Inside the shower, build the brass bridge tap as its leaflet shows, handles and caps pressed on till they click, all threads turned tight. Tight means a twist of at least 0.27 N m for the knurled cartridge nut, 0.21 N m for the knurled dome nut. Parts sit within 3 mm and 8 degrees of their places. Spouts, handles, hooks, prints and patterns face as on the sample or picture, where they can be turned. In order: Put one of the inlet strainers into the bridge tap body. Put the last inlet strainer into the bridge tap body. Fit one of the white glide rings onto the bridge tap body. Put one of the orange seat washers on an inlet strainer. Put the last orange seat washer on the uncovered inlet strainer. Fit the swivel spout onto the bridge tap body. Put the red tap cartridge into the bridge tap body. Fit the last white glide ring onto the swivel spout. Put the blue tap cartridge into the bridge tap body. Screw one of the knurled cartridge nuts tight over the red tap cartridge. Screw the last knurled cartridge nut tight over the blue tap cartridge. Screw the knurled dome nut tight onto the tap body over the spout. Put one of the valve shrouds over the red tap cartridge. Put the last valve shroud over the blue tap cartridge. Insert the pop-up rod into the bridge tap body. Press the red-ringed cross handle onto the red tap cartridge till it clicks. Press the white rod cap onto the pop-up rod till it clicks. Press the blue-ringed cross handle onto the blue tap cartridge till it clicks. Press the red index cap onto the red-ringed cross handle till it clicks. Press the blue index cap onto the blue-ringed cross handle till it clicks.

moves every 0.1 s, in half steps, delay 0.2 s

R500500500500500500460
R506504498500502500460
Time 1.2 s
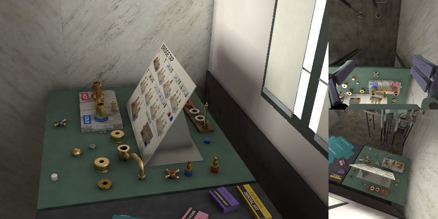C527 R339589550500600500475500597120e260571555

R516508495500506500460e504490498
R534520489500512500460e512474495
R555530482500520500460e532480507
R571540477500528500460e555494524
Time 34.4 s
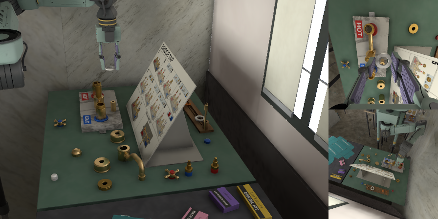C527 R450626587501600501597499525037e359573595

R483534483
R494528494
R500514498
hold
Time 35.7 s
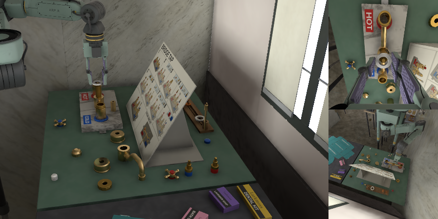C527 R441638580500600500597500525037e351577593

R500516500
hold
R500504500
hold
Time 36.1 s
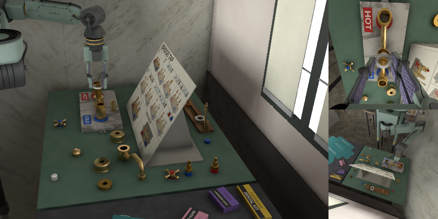C527 R441641580500600500597500525037e351579594

hold
R500508500
R500518500
R500530500
R500534500
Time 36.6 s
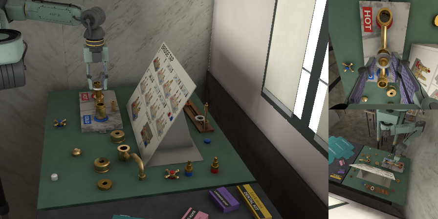C527 R441642580500600500597500525037e352579594

R500532500e502508502
R500524500
R500512500
R500504500
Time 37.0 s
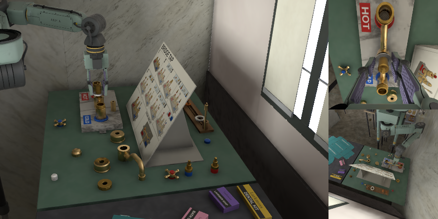C527 R441649580500600500597500525037e352582595

hold
hold
R500500500500500500511
hold
hold
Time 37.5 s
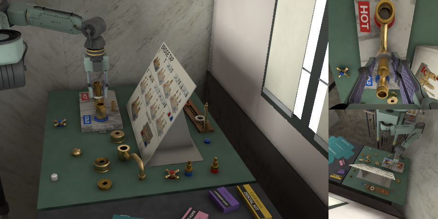C527 R441651580500600500597500525037e352582595

hold
hold
hold
hold
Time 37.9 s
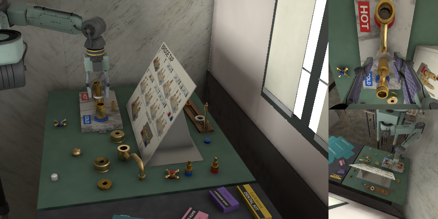C527 R441651580500600500597500525048e352582595

hold
R500488500
R500474500
R500452500
R500438500
R500440500e500470490
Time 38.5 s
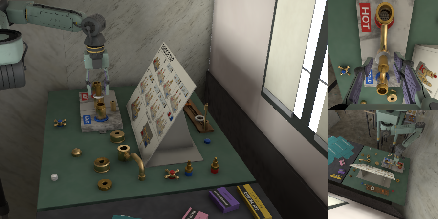C527 R441647580500600500597500525048e352581595

R502454502500500500484
R513464513
R527468525
R548470544e548484512
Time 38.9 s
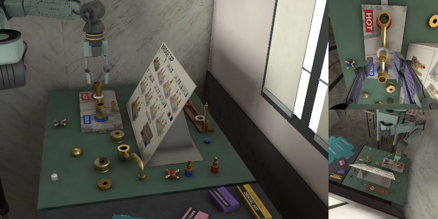C527 R441636580500600500597500525046e351576593

R565474559e565486517
R579482568e577492519
R583490570502500500500
R587498572
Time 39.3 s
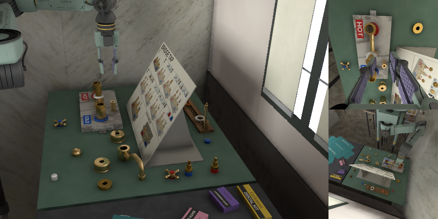C527 R452630590500600499597500525032e360574595

R589504572e589512516
R591512568e592512510
R591516564e594516506
R594522558e598522502
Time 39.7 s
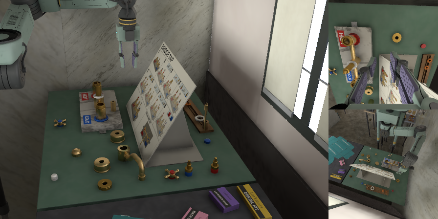C527 R470629605499600500597501525032e378575599

R598524554e604524497
R602524545e611526489
R603526535e609524479
R605530515e611526471
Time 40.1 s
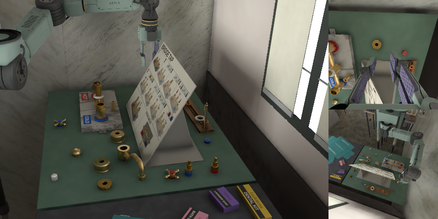C527 R490633616499600499597501525032e399579599

R602536494e606528465
R596540466e590528464
R581544443e569524469
R565548431e551520476
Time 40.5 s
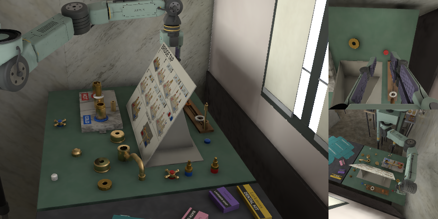C527 R511639618499600499597501525032e423585593

R551548432
R534542447
R519536467
R507528484
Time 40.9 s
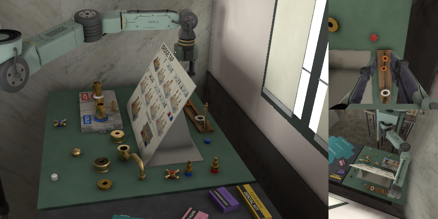C527 R524649604499600500597500525032e435590588

R502524494
R500514500
hold
hold
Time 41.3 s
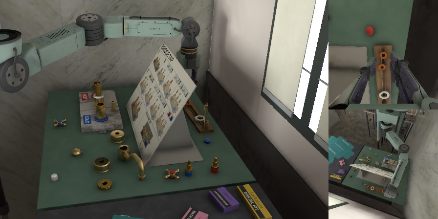C527 R526655601500600500597500525032e436593587

hold
Re500486498
Re504464492
Re505454488
Re507452484
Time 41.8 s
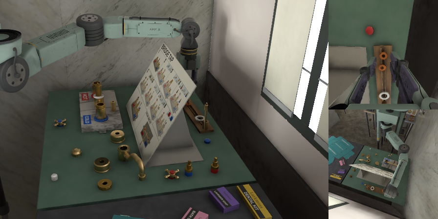C527 R525655601500600500597500525032e436593587

Re509450480
Re511452476
Re511454474
Re513460475
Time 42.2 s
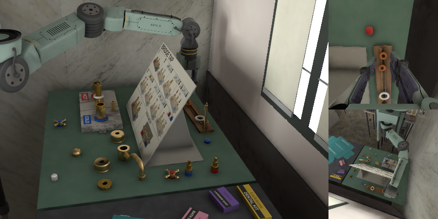C527 R526655601500600501597500525032e437583584

Re515464473
Re517466471
Re517468469
Re515474471
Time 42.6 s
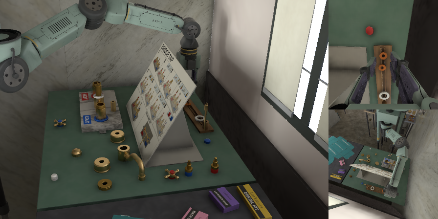C527 R525655601500600500597500525032e440574579

hold
hold
hold
R500508500
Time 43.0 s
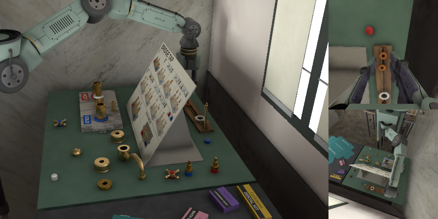C527 R526655601500600500597500525032e443569573

R500516500
R500530500e499522514
R500538500e499528518
R498534500e497526518
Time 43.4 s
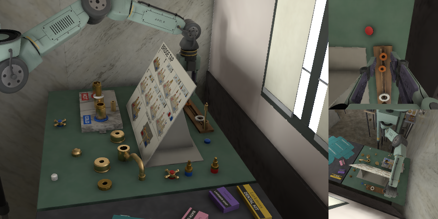C527 R526656601500600500597500525032e443570573

R500522498e497518512
R500510500
hold
hold
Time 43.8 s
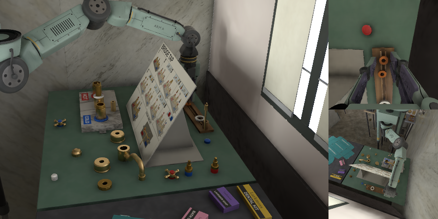C527 R526663601500600500597500525032e443575577

R500500500500500500485
hold
hold
hold
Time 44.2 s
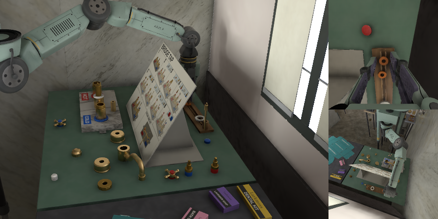C527 R525663601500600500597500525028e442575577

hold
hold
R500500500500500500495
hold
hold
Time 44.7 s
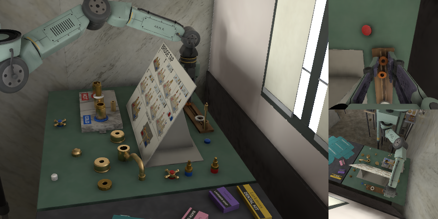C527 R525663601500600500597500525020e442575577

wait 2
R500492500
R500484500
R500474500e492500510
R500470500e487504513
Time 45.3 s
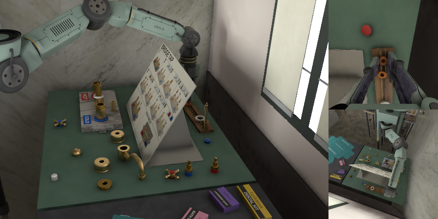C527 R525663601500600500597500525020e442575577

R500472500e489504512
R500478500
R500488500
hold
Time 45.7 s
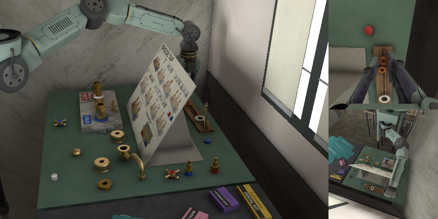C527 R525657601500600500597500525020e440575579

hold
R498494504
R489488512e487504513
R475488529498500500500e471510527
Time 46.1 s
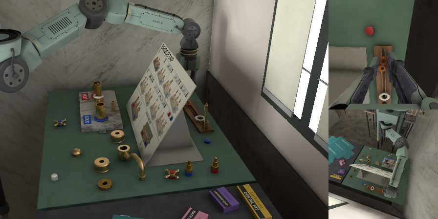C527 R525656601500600500597500525020e440575579

R456494544e454516540
R435500557e436516549
R419502561e424508551
R410502554e412502548
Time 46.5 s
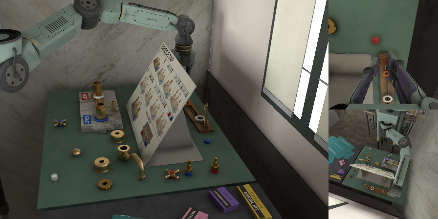C527 R519654608500600500597500525020e435576584

R402498540e404494542
R397494522e396496538
R396486507e391498531
R394482491e387500525
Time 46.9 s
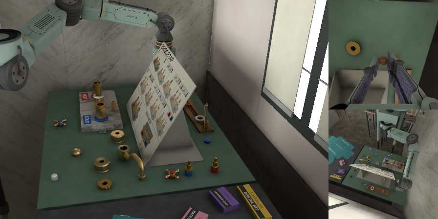C527 R500654618500600500597500525020e416577594

R395478481e387506519
R399476474e391504509
R397476469498498502500e394508503
R399476468e398502494
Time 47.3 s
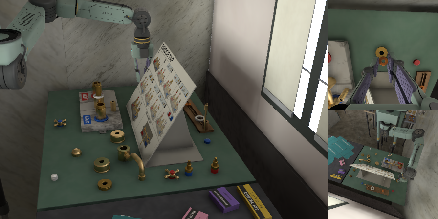C527 R478649616501600500597499525020e392576599

R397476467e399490484
R399478468e401500482
R401480468e401514480
R409488470
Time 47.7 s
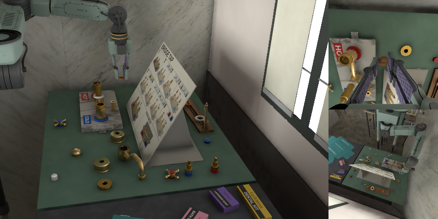C527 R457644610500600500597499526020e370576598

R419494472
R443502479
R466510489
R484516495
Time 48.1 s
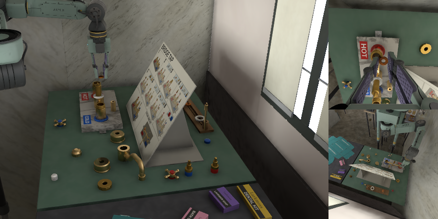C527 R438642604500600500597499526020e350578593

R496518498
R500514500
hold
hold
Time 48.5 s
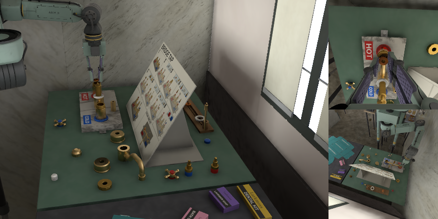C527 R435645603500600499597500526020e346580592

hold
R500502500502500500500
R500506500
R500510500e502498500
R500510500e500498500
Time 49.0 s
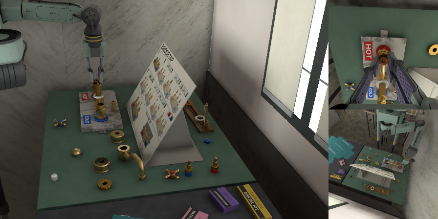C527 R435645603500600500597500526020e346580592

hold
hold
hold
R500500500500500500511
hold
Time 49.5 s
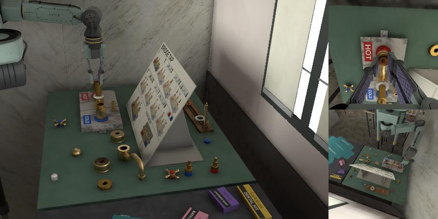C527 R435647603500600500597500526020e346580592

hold
hold
hold
hold
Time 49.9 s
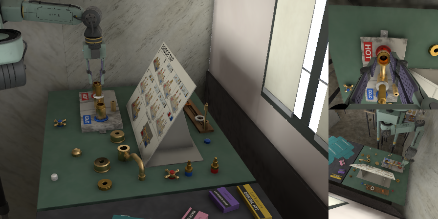C527 R435647603500600500597500526031e346580592

R500492500
R504486502
R518480507
R538480512
R563486521e561492523
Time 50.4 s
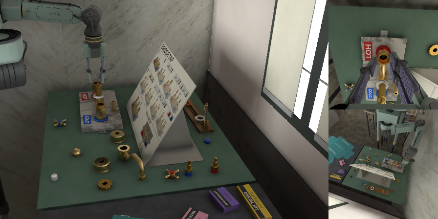C527 R436645604500600500597500526031e346580592

R585492528e585496530
R599498530e597502530
R603504531e599506526
R607510531e607514523
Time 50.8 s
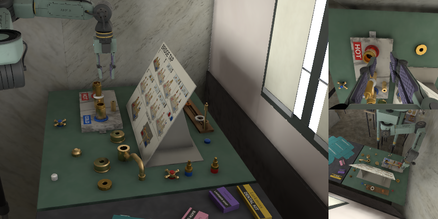C527 R448642608499600500597501526031e358578596

R605514529e603518517
R605520527e606522511
R607524525e606520503
R607528525e608526497
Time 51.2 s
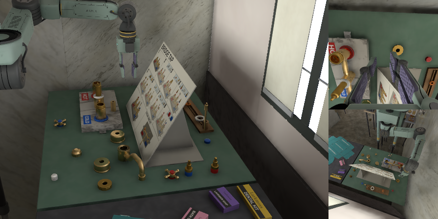C527 R469644614499600500597501526031e380581601

R603528523e609530491
R604524513e607530483
R606520497e607522473
R601512472e598512466
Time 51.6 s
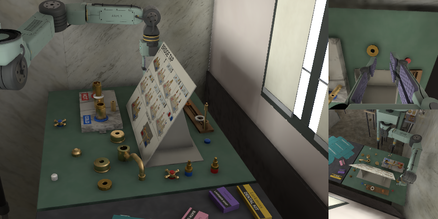C527 R491649618499600499597501526031e403586600

R592504448
R581496427
R568494417
R558496414500502498500e547492472
